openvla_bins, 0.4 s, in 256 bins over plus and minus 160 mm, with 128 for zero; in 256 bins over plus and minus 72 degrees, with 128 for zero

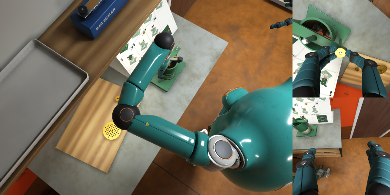R 573 -354 877, -58 -16 80, 56 -79 25, 126, tips 0 -75 146, 12 74 147, -12 74 147. L 69 -126 971, 2 32 95, -14 94 -31, 19, tips 0 19 145, 12 -17 146, -12 -18 146. Base. Camera 1048, -1 -30 -95

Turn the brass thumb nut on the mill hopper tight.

128 128 128 128 128 128 255 128 128 128 128 128 128 128 128 128 128 128 128 128 128 130 63 128 133 128 128 123 128 128 123 128 128 128 128
